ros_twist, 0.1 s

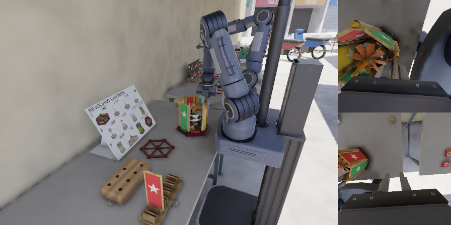R 340 -351 1148, 0 0 -100, 0 -100 0, 28. L 273 -57 995, 0 1 -100, -100 -5 0, 19. Base. Camera 8 988 1460, 40 -81 -43, -90 -43 -2

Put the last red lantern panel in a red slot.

right_twist: {linear: {x: 0.000, y: 0.000, z: 0.000}, angular: {x: 0.00, y: 0.00, z: 0.00}}
right_gripper: {position: 0.028}
left_twist: {linear: {x: 0.005, y: 0.003, z: 0.107}, angular: {x: 0.00, y: 0.00, z: 0.00}}
left_gripper: {position: 0.019}
cmd_vel: {linear: {x: 0.000, y: 0.000}, angular: {z: 0.00}}
